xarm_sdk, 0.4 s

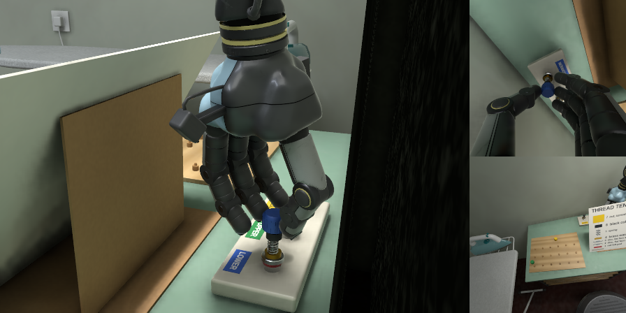R 786 -123 857, 12 17 -98, -82 58 0, 23, tips 0 -24 176, 30 20 178, 0 22 179, -30 20 178. Camera 843 -566 1077, -21 92 -34, 97 23 2
arm.set_servo_cartesian([785.8, -122.6, 857.4, 179.8, 11.9, -125.4])
arm.set_gripper_position(130)
arm.move_thumb(0.0, -24.2, 176.4)
arm.move_index(30.3, 20.3, 178.1)
arm.move_middle(0.0, 22.5, 178.9)
arm.move_ring(-30.3, 20.4, 178.1)

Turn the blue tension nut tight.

arm.set_servo_cartesian([785.2, -121.4, 856.9, 180.3, 11.6, -156.7])
arm.set_gripper_position(41)
arm.move_thumb(0.0, -17.0, 174.1)
arm.move_index(30.3, 19.2, 177.0)
arm.move_middle(0.0, 15.4, 176.7)
arm.move_ring(-30.3, 19.2, 177.0)
